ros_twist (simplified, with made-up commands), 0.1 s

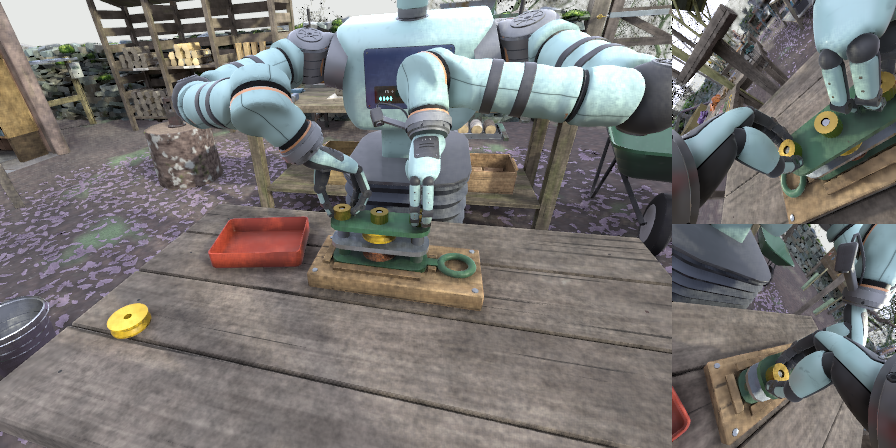R 468 -62 122, 0 0 -100, -50 86 0, 22, tips 13 22 104, 18 57 105, 3 57 105. L 468 57 121, 0 1 -100, -99 -15 0, 22, tips 14 -22 104, 18 -56 105, 4 -57 105. Base. Camera 932 79 377, -82 -27 -50, -28 96 -7

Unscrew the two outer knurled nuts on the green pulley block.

right_twist: {linear: {x: 0.000, y: 0.000, z: 0.000}, angular: {x: -0.02, y: 0.04, z: -1.98}}
right_gripper: {position: 0.024}
right_thumb: {thumb_x: 0.001, thumb_y: -0.013, thumb_z: -0.003}
right_index: {index_x: 0.002, index_y: 0.011, index_z: -0.001}
right_middle: {middle_x: 0.004, middle_y: 0.011, middle_z: -0.002}
left_twist: {linear: {x: -0.008, y: 0.003, z: 0.002}, angular: {x: 0.01, y: 0.06, z: -1.96}}
left_gripper: {position: 0.023}
left_thumb: {thumb_x: -0.002, thumb_y: 0.013, thumb_z: 0.001}
left_index: {index_x: 0.001, index_y: -0.015, index_z: 0.002}
left_middle: {middle_x: 0.000, middle_y: -0.012, middle_z: 0.001}
cmd_vel: {linear: {x: 0.000, y: 0.000}, angular: {z: 0.00}}
